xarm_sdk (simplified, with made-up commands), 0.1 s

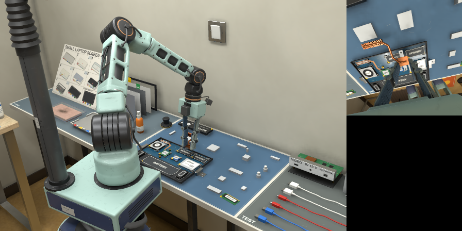R 476 15 852, -19 3 -98, -18 -98 0, 31. Base. Camera -665 -659 1655, 75 49 -45, 52 -85 -6
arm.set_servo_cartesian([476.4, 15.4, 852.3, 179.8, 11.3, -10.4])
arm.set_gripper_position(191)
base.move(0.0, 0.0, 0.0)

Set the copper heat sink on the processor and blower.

arm.set_servo_cartesian([454.8, 68.4, 851.3, 180.0, 11.6, -10.4])
arm.set_gripper_position(142)
base.move(0.0, 0.1, 0.0)
